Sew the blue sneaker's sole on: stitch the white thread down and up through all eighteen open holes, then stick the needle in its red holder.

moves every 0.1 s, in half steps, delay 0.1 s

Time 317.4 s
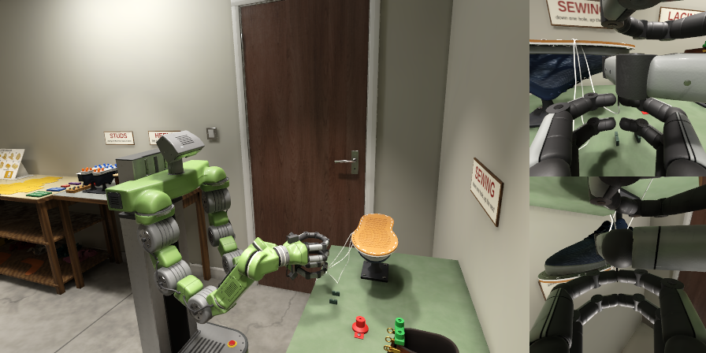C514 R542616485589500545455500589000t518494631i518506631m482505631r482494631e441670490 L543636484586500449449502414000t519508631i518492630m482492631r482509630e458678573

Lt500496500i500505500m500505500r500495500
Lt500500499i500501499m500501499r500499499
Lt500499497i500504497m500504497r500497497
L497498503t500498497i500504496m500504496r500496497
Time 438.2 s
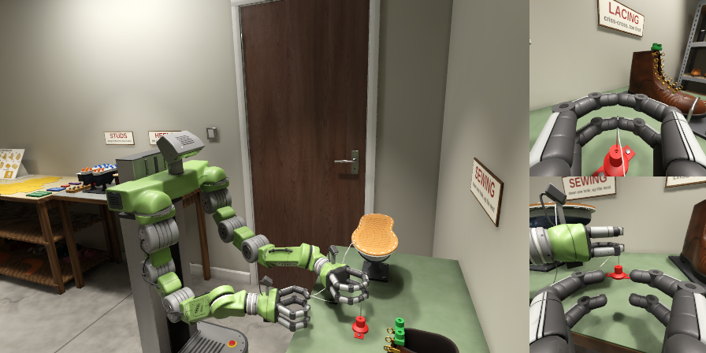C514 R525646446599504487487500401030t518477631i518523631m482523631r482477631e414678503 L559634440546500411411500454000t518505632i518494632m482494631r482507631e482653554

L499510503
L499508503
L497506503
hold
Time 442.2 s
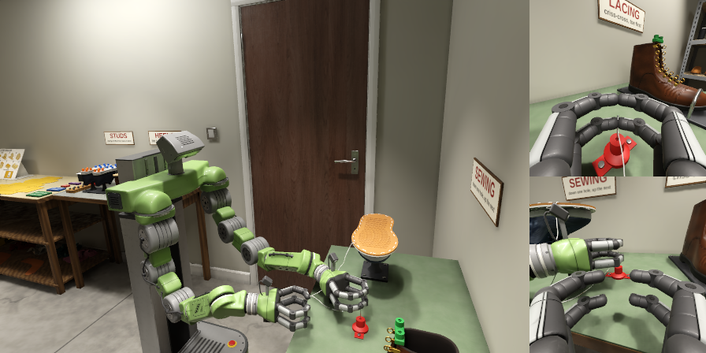C514 R525646446599504487487500401030t518477631i518523631m482523631r482477631e414678503 L559640440546500411411500454000t518508631i518493630m482493630r482508630e482655555

Lt500512500i500487500m500486500r500513500
Lr500508500
Lm500497500
hold
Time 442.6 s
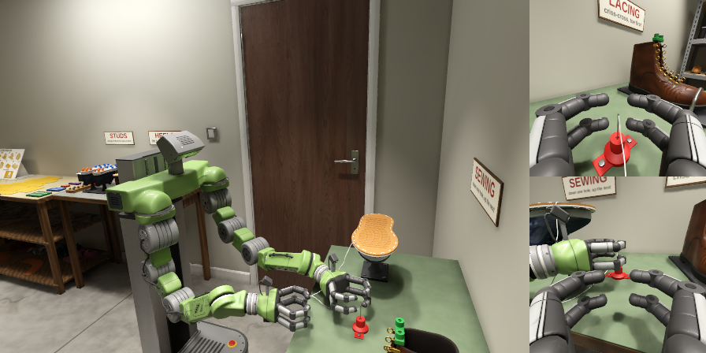C514 R525646446599504487487500401030t518477631i518523631m482523631r482477631e414678503 L559640440546500411411500454023t518520631i518480630m482480630r482520630e482656555

hold
hold
L497496503t500502500i500498500m500498500r500502500
R492494497 L494496511t500506500i500494500m500494500r500506500
R485490491 L489498520
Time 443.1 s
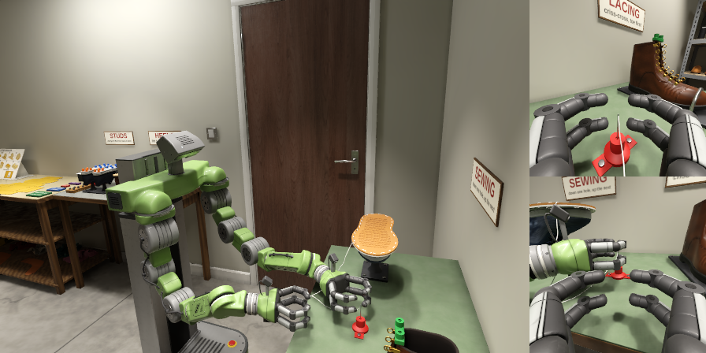C514 R525646446599504487487500401030t518477631i518523631m482523631r482477631e414678503 L558640441546500411411500454026t518521631i518479631m482479630r482521630e482656556

R475486483 L480498533
R466482474 L471492542
R459478468 L457480546
R458476466 L443466544e470538527
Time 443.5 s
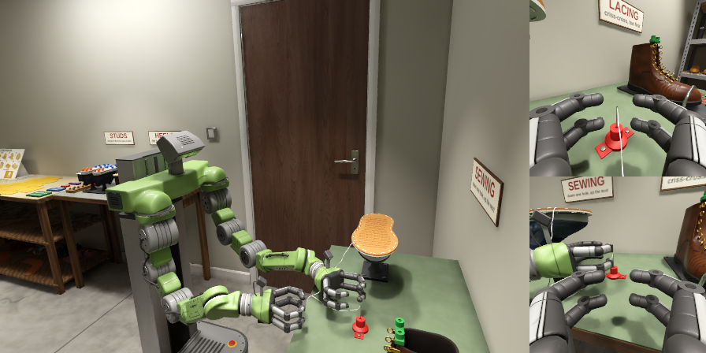C514 R519643441599504487487500401030t518477631i518523631m482523631r482477631e413677501 L554639448546500411411500454036t518526631i518474631m482474630r482526630e477664561

R456476465 L431454541e465532520
R456478465 L423446538e465524516
R458478466 L420442537
R462480469 L421444539
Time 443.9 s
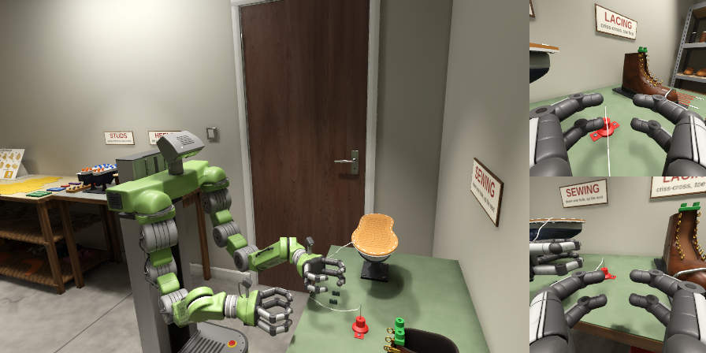C514 R508638432599504487487500401030t518477631i518523631m482523631r482477631e412675496 L537628457547500411411500453036t518526631i518474631m482474630r482526630e470670566

R472484478 L424444537
R481488487 L428448535
R491494495 L447460529
R497496499 L464474518
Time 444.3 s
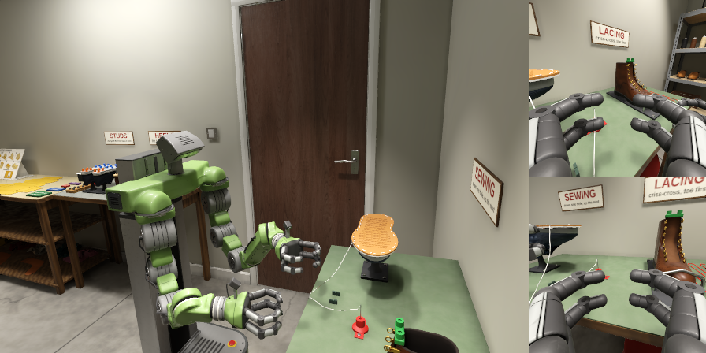C514 R504635428599504487487500401030t518477631i518523631m482523631r482477631e411674494 L522618464547500411411500453036t518526631i518474631m482474630r482526630e464671568

L484486509
L493494503
hold
hold
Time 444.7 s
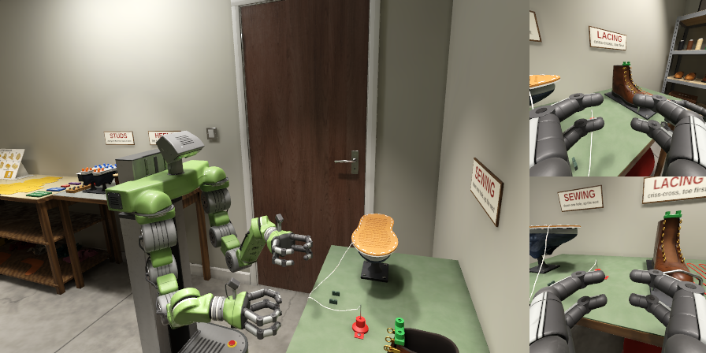C514 R504635428599504487487500401030t518477631i518523631m482523631r482477631e411674494 L520616465546500411411500454036t518526631i518474631m482474630r482526630e463671568

hold
hold
hold
hold
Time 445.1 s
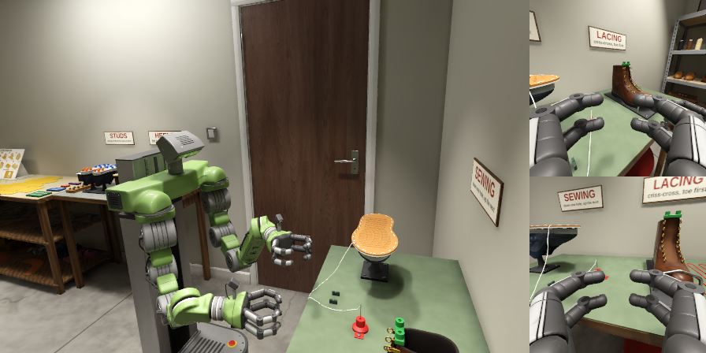C514 R504635428599504487487500401030t518477631i518523631m482523631r482477631e411674494 L520616465546500411411500454036t518526631i518474631m482474630r482526630e463671568

hold
hold
hold
hold
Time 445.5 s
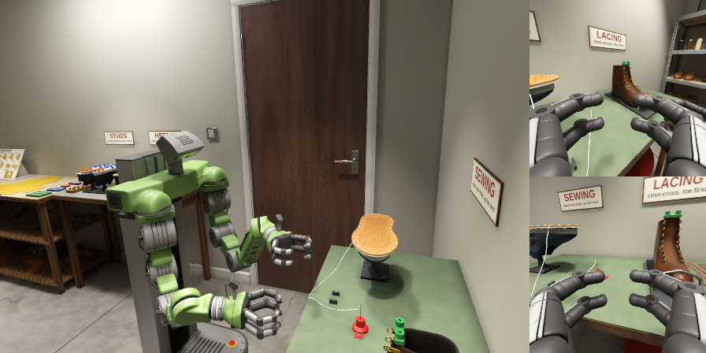C514 R504635428599504487487500401030t518477631i518523631m482523631r482477631e411674494 L520616465546500411411500454036t518526631i518474631m482474630r482526630e463671568

hold
hold
hold
hold
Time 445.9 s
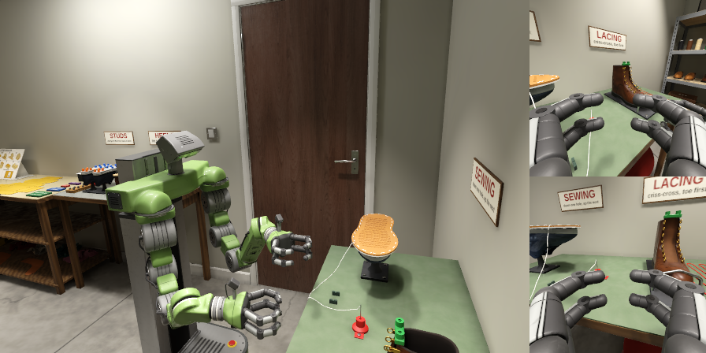C514 R504635428599504487487500401030t518477631i518523631m482523631r482477631e411674494 L520616465546500411411500454036t518526631i518474631m482474630r482526630e463671568

hold
hold
hold
hold
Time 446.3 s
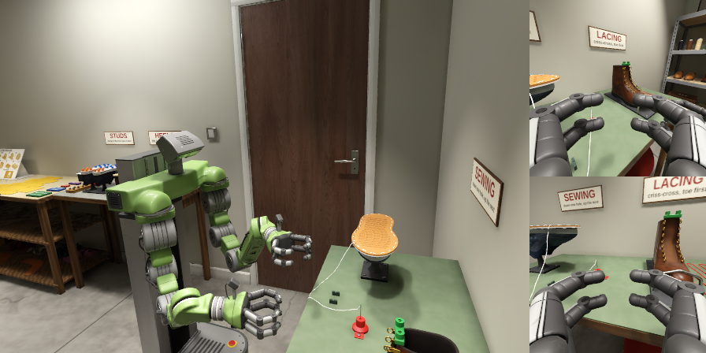C514 R504635428599504487487500401030t518477631i518523631m482523631r482477631e411674494 L520616465546500411411500454036t518526631i518474631m482474630r482526630e463671568

hold
hold
hold
hold
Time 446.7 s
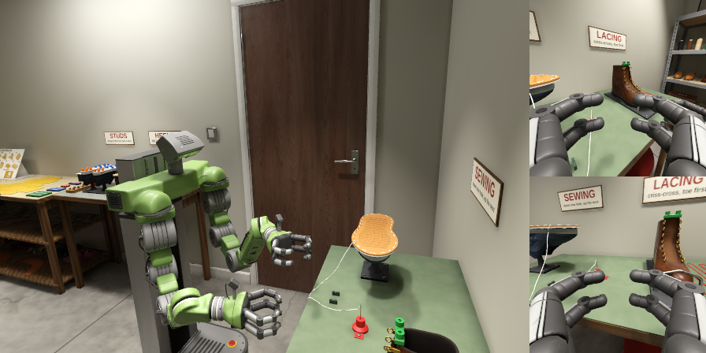C514 R504635428599504487487500401030t518477631i518523631m482523631r482477631e411674494 L520616465546500411411500454036t518526631i518474631m482474630r482526630e463671568

hold
hold
hold
hold
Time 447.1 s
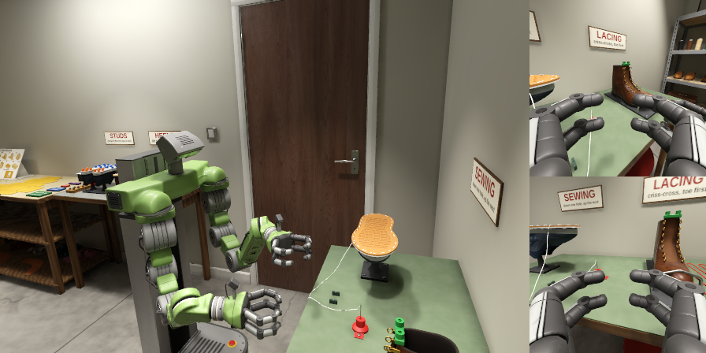C514 R504635428599504487487500401030t518477631i518523631m482523631r482477631e411674494 L520616465546500411411500454036t518526631i518474631m482474630r482526630e463671568

hold
hold
hold
hold
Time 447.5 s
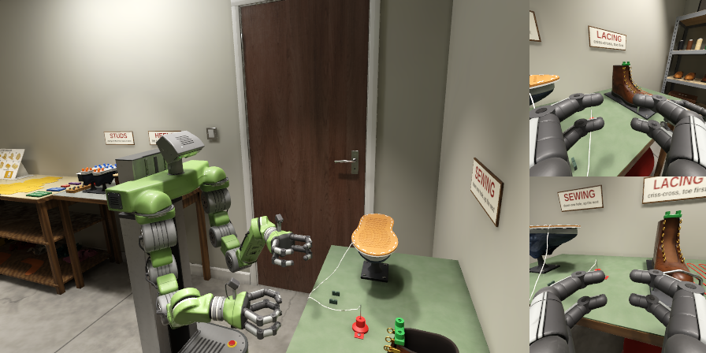C514 R504635428599504487487500401030t518477631i518523631m482523631r482477631e411674494 L520616465546500411411500454036t518526631i518474631m482474630r482526630e463671568

done
